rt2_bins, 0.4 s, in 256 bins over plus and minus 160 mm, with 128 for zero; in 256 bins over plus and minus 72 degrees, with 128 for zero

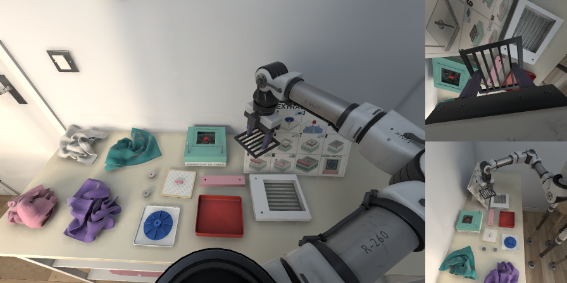R 715 -132 222, 0 -1 -100, -82 -58 0, 67. Base. Head 2 46. Camera 251 3 678, 70 3 -72, 4 -100 0

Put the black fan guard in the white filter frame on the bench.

0 89 82 81 129 127 98 125 128 128 128 128 128
